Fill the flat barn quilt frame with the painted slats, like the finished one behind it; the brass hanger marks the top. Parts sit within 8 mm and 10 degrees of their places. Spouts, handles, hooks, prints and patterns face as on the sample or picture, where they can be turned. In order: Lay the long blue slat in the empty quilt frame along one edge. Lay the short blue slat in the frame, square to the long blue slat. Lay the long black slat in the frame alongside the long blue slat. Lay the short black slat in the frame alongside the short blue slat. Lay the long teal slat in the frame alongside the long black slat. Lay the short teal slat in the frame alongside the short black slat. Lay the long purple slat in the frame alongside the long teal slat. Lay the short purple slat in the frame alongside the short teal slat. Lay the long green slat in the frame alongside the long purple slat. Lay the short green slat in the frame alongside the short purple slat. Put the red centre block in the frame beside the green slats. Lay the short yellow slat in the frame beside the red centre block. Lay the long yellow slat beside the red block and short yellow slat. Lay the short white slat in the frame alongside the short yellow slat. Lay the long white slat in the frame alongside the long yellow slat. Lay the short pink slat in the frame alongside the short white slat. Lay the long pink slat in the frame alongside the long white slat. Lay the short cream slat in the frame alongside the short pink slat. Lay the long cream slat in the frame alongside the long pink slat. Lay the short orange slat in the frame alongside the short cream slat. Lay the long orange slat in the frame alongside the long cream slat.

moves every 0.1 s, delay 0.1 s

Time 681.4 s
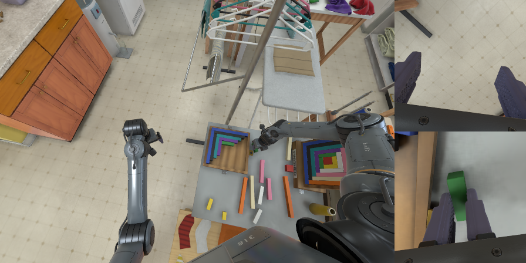C569 R594742318500600500598500521019e620606293 L442689304500600500409500458094e453647215

R500486500
R499479500
R495476500499501500500
R481479499499504500500
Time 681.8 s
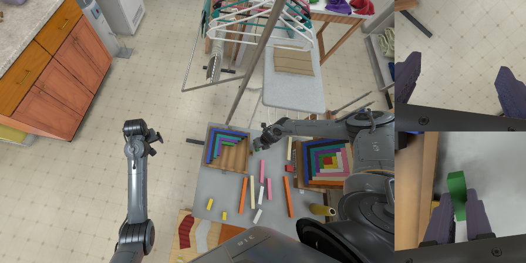C569 R594735318500600500598500521019e623602292 L442689304500600500409500458094e453647215

R466486498500507500500
R449494496500510500500
R437499495500513500500
R431501494500514500500
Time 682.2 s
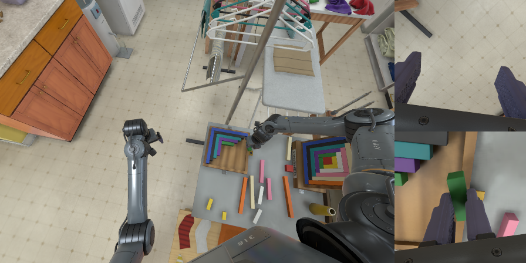C569 R576730316500600500600500508019e621601294 L442689304500600500409500458094e453647215

R432502494500514500500e461521515
R439503495500513500500
R449504497500511500500
R467504497500507500500
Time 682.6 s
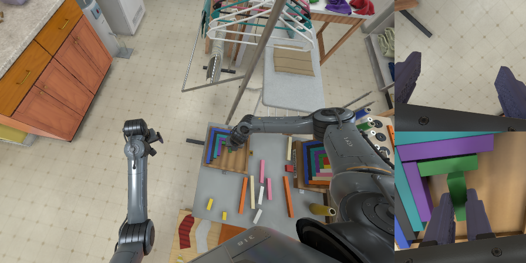C569 R548731314500600500599500488019e605611300 L442689304500600500409500458094e453647215

R484503499500503500500
R495501500
hold
hold
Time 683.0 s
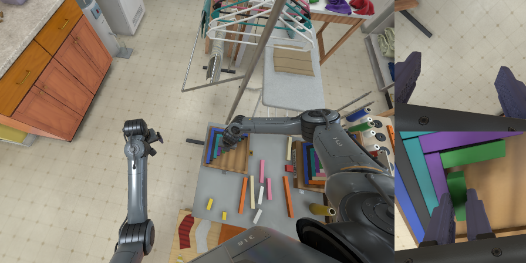C569 R541732313500600500599500483019e598615301 L442689304500600500409500458094e453647215

hold
R501509500
R501517500500501500500
R500517499
R499511501
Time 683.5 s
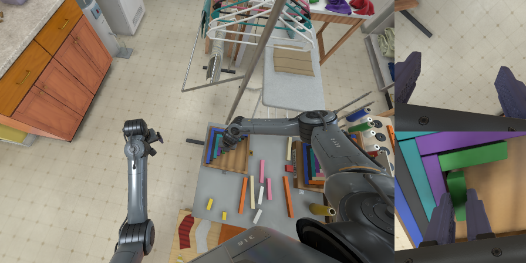C569 R542736313500600500599500483019e597616300 L442689304500600500409500458094e453647215

R498506504
R497503505500500500512
R497501503
hold
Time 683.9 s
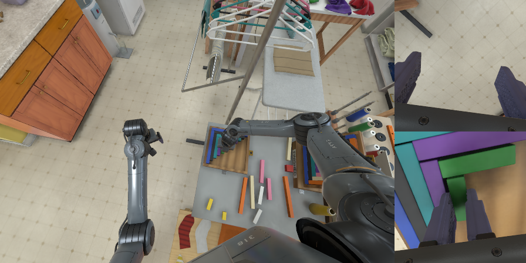C569 R541739314500600500598500483019e594618300 L442689304500600500409500458094e453647215

hold
hold
hold
hold
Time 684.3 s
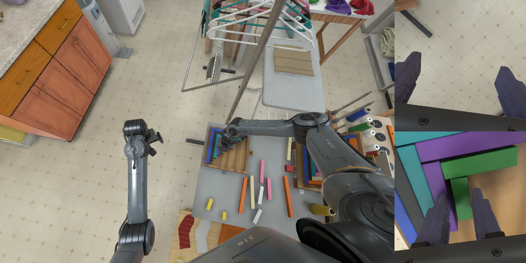C569 R540739314500600500598500483031e594618300 L442689304500600500409500458094e453647215

hold
R500496500
R500492500500500500520
R502489500500499500500
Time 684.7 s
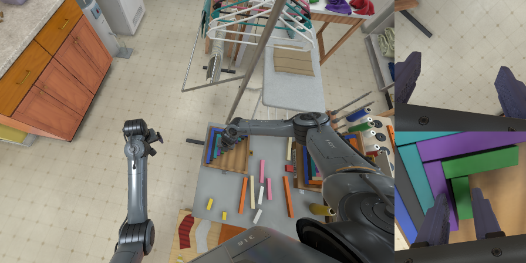C569 R540738314500600500598500483031e594618300 L442689304500600500409500458094e453647215

R504488499500498500500
R510490497500496500500
R517493495500492500500
R526497492500488500500
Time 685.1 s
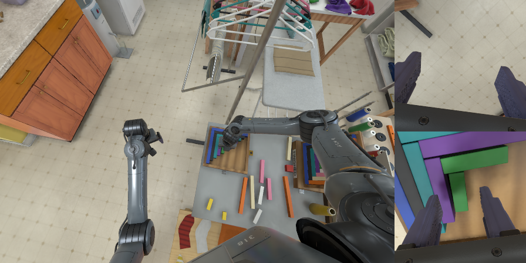C569 R542734314500600500599500486051e598615300 L442689304500600500409500458094e453647215

R534499489500485500500
R544500486500480500500
R552500484500477500500
R558500482500474500500
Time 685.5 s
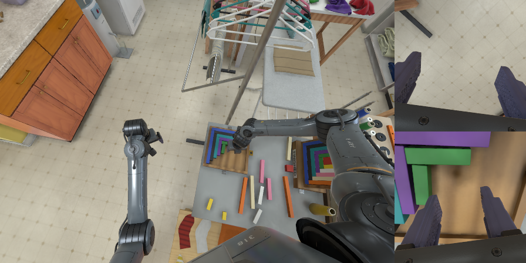C569 R557733310500600500600500510051e609610298 L442689304500600500409500458094e453647215

R561500481499472500500
R563500481499472500500
R564500481500472500500
R563500480500471500500
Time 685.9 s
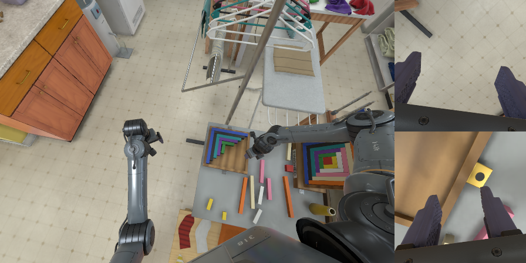C569 R584733302500600500588500548051e625600291 L442689304500600500409500458094e453647215

R563500481500471500500
R562500482500471501500
R561500481500472500500
R557500483500474500500
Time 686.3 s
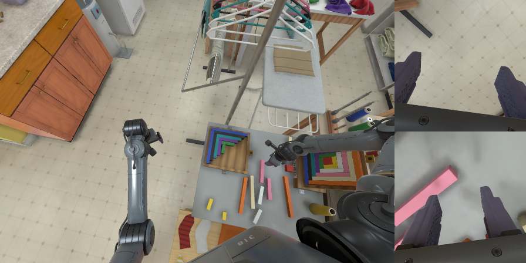C569 R612733294500600500559501581051e635592283 L442689304500600500409500458094e453647215

R551500484500476500500
R544500487500480500500
R535501490500484500500
R524501493500489500500
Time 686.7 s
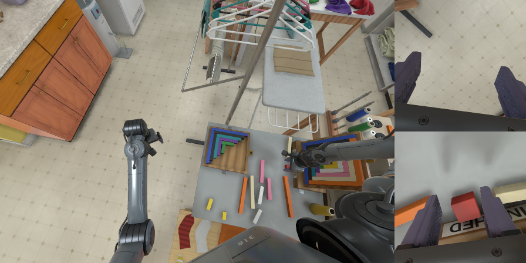C569 R635733287500600500526500597051e640588279 L442689304500600500409500458094e453647215

R516501495500493500500
R509502497500496500500e498501503
R504502499
hold
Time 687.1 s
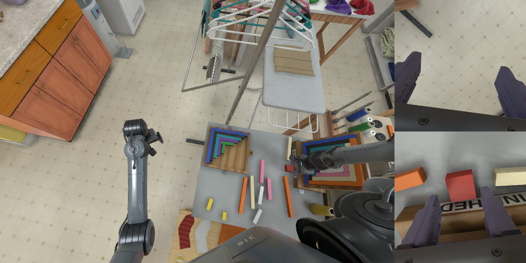C569 R643733285500600499514501599051e640588278 L442689304500600500409500458094e453647215

hold
hold
hold
hold
R500506500
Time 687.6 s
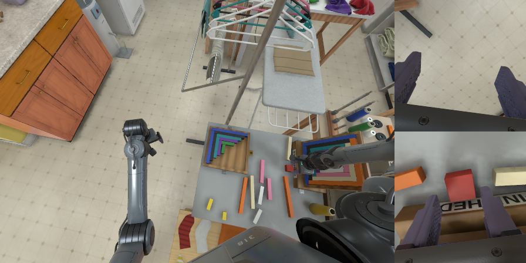C569 R643733285500600500514500599051e640588279 L442689304500600500409500458094e453647215

R499513499
R498517499
R499517499
R500513500
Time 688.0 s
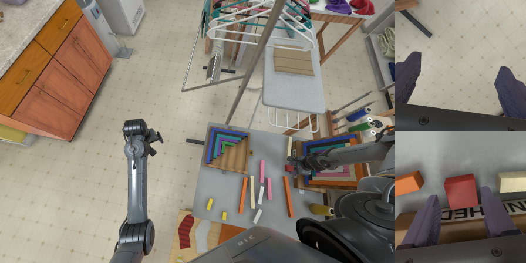C569 R643739285500600500514500599051e637593280 L442689304500600500409500458094e453647215

R500508500500499500460
R500503501500499500460
R500500500500500500460
R501500500500500500460
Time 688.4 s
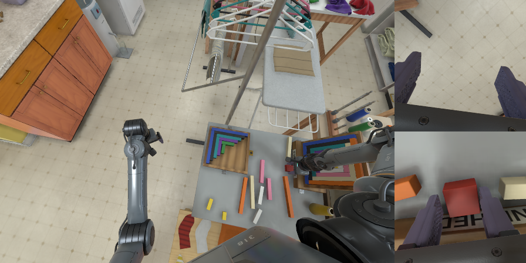C569 R643742285500600499513501599041e635597281 L442689304500600500409500458094e453647215

R500500500500500500490
R500500500500500500490
R500499500500500500490
R500493500
R500485500
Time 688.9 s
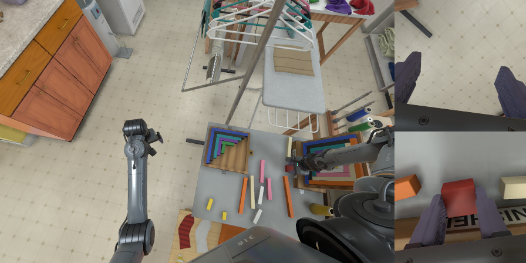C569 R643742285500600499513501599039e635597281 L442689304500600500409500458094e453647215

R500478501
R499476501500501500500
R494480502500503500500
R488486503500506500500
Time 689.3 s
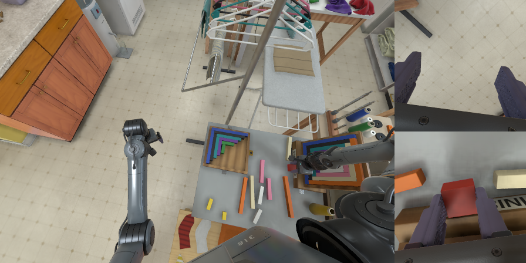C569 R643733285500600500514500599039e640588279 L442689304500600500409500458094e453647215

R478493507500511500500
R469498511500516500500
R457501515500521500500
R448501517500526500500
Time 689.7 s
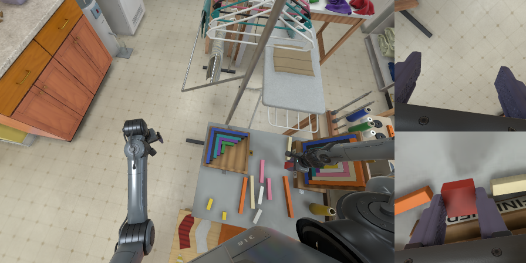C569 R634730288500600500529500596039e641585278 L442689304500600500409500458094e453647215

R441500519500529500500
R437500521500531500500
R435500522500532500500
R434500522500533500500e475518523
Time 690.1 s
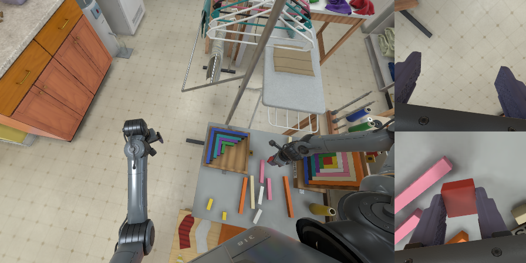C569 R609730296500600500567500575039e636590284 L442689304500600500409500458094e453647215

R436500521500533500500
R436500522500533500500
R438501520500532500500
R441501519500530500500
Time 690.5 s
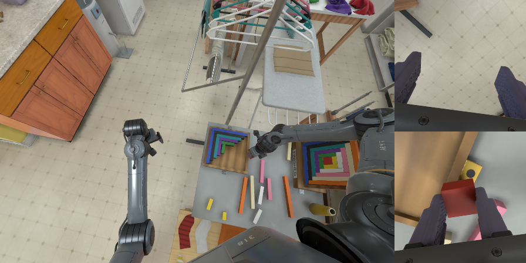C569 R580730305500600500594500534039e623599293 L442689304500600500409500458094e453647215

R449501516500526500500
R458501514500522500500
R469503510500516500500
R479504507500511500500
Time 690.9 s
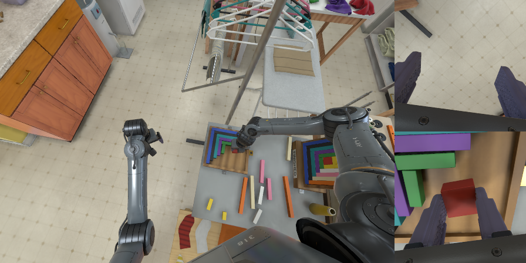C569 R557730312500600500600500494039e609608299 L442689304500600500409500458094e453647215

R489504503500506500500
R495503502500503500500
hold
hold
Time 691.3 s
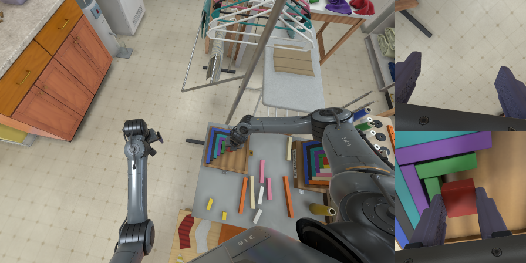C569 R551732314500600500599500483039e604611300 L442689304500600500409500458094e453647215

hold
R500509501
R500517502
R499516501
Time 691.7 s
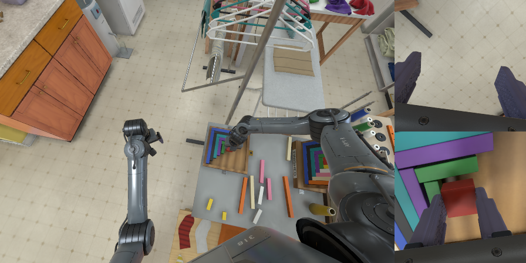C569 R550735314500600500599500483039e603612300 L442689304500600500409500458094e453647215

R499511502
R497506504
R494503506500500500510
R495501505500500500507
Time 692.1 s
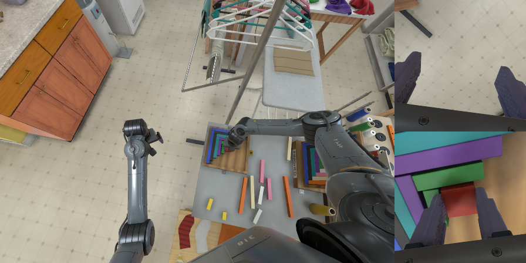C569 R549739315500600500599500483039e600615299 L442689304500600500409500458094e453647215

hold
hold
hold
hold
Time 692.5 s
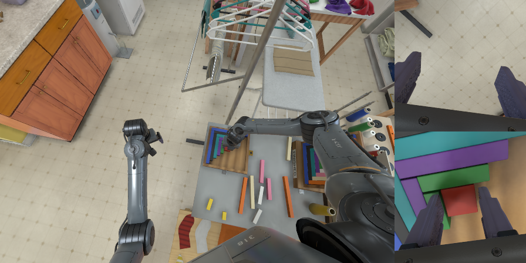C569 R549739316500600500599500483046e598616300 L442689304500600500409500458094e453647215

hold
hold
R500496500
R500492500500500500485
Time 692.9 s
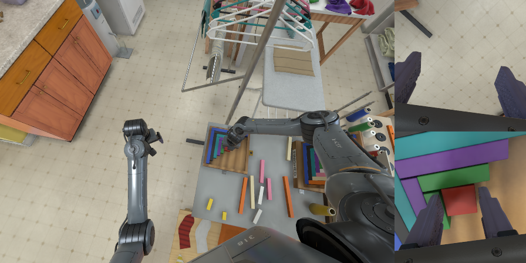C569 R549739316500600500599500483046e598616300 L442689304500600500409500458094e453647215

R500489499
R499488495
R498490488
R498493481e506495500
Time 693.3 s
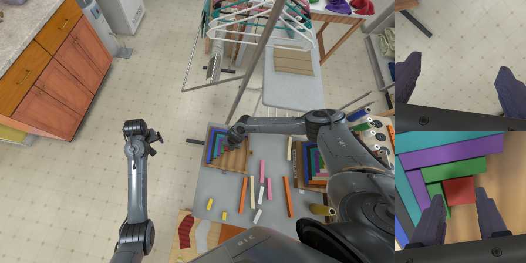C569 R548734315500600500599500483032e601613300 L442689304500600500409500458094e453647215

R497497469500499500500
R496499460
R495500449
R493500442
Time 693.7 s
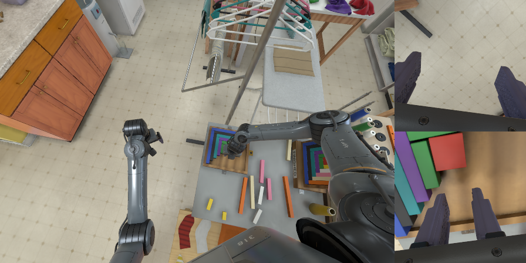C569 R547733300500600500599500484031e604613299 L442689304500600500409500458094e453647215

R492500437500499500500
R492501435
R492501434
R493500435e493518488
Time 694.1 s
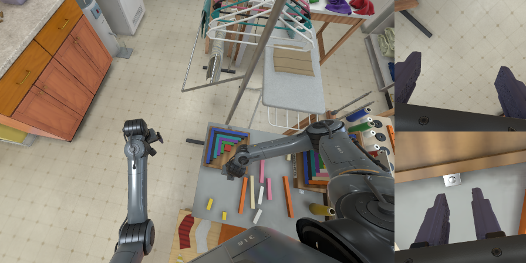C569 R544733272500600500599500484031e606619293 L442689304500600500409500458094e453647215

R493500434500499500500
R492500436
R493500438
R493500442
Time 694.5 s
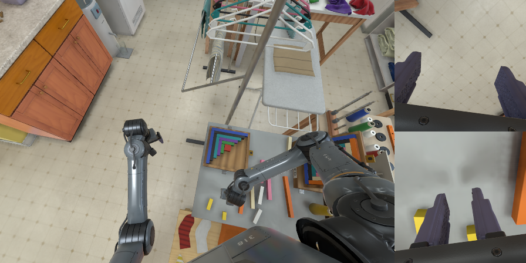C569 R541733243500600500599500485031e602628286 L442689304500600500409500458094e453647215

R494500451500499500500
R496501460
R497501471
R498501480
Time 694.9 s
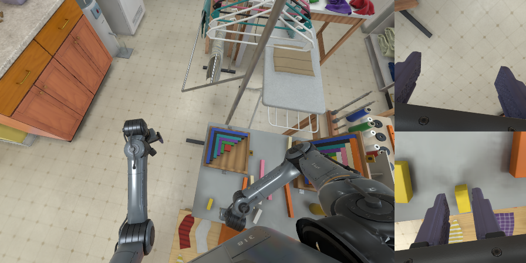C569 R540733222500600500599500486031e596636279 L442689304500600500409500458094e453647215

R498501489
R500502496
R500501499
hold
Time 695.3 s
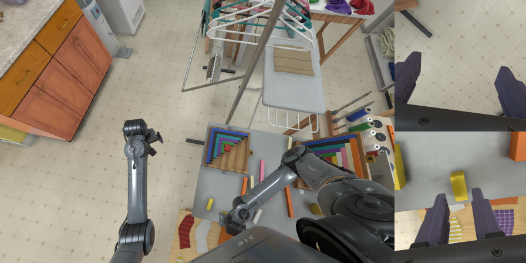C569 R539733218500600500599500486031e594639277 L442689304500600500409500458094e453647215

hold
hold
R500507500
R500513500
R499516500
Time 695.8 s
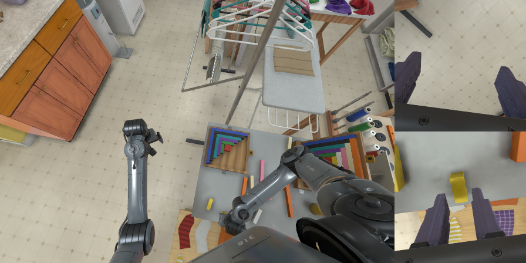C569 R539735218500600500599500486031e593639276 L442689304500600500409500458094e453647215

R500517500
R500513500
R500507500499500500469
R500503500
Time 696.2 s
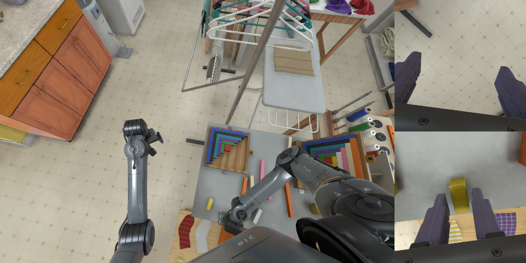C569 R539742218500600500599500486031e590640276 L442689304500600500409500458094e453647215

hold
hold
hold
hold
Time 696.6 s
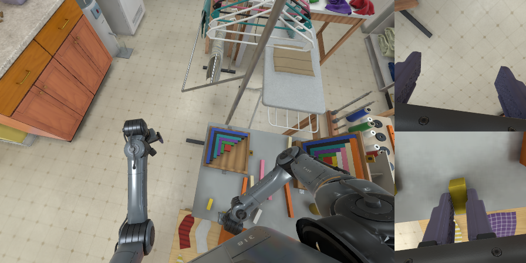C569 R539742218500600499599500486019e589640276 L442689304500600500409500458094e453647215

R500499500
R500493500
R501486501
R501479501
